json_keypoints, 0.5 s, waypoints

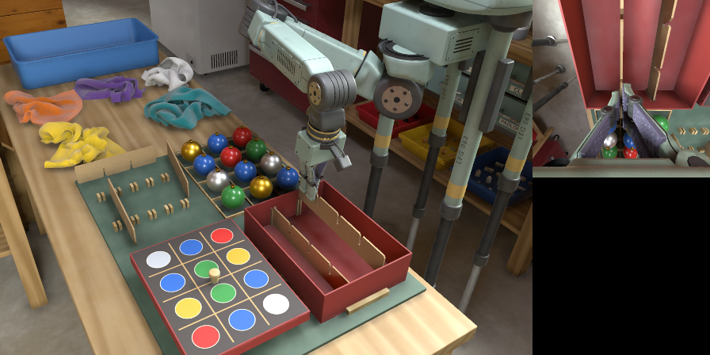R 533 86 111, 0 -14 -99, 100 1 0, 2. Base. Camera 1076 776 751, -43 -69 -58, -86 52 2
{"arm": {"points": [533.2, 102.8, 230.0, 522.1, 85.6, 111.3, 543.9, 85.9, 111.2]}, "base": [0.0, 0.0, 0.000]}

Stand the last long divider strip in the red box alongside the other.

{"arm": {"points": [532.6, 101.4, 190.5, 522.8, 85.6, 71.5, 542.8, 85.9, 71.5]}}
